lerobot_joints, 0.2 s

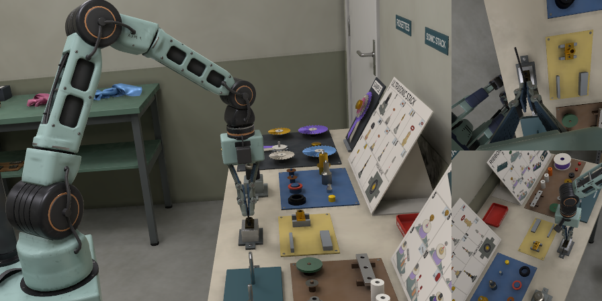R joints -41 26 -26 105 14 52 111, 469 161 86, -1 0 -100, 98 -21 -1, 3. Torso joints 273. Base. Camera 131 -1048 646, 23 92 -31, 96 -27 -10
{"j1.pos": -41.1, "j2.pos": 25.8, "j3.pos": -26.2, "j4.pos": 105.4, "j5.pos": 14.2, "j6.pos": 52.4, "j7.pos": 110.6, "grip.pos": 2, "t1.pos": 273.1, "forward.pos": 0.0, "left.pos": 0.0, "turn_left.pos": 0.0}

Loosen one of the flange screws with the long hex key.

{"j1.pos": -41.2, "j2.pos": 25.8, "j3.pos": -26.1, "j4.pos": 105.4, "j5.pos": 14.2, "j6.pos": 52.4, "j7.pos": 110.7, "grip.pos": 0, "t1.pos": 273.1, "forward.pos": 0.0, "left.pos": 0.0, "turn_left.pos": 0.0}
